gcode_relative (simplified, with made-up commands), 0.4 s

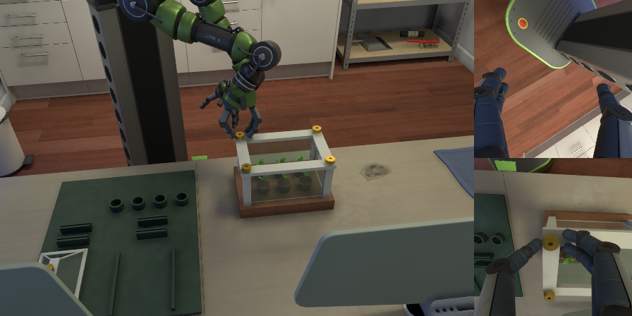R 495 62 930, 0 1 -100, 31 95 1, 29, tips 0 -24 146, 12 22 147, -12 22 147. L 78 218 704, -28 -20 -94, -77 -53 34, 126, tips 0 75 145, 12 -74 147, -12 -74 147. Base. Camera 1343 -454 1640, -67 40 -63, 53 85 -3

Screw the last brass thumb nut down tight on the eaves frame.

T1 G91 G1 X-0.8 Y-0.1 Z0.1 A-0.1 B0.3 C47.4 S28.3
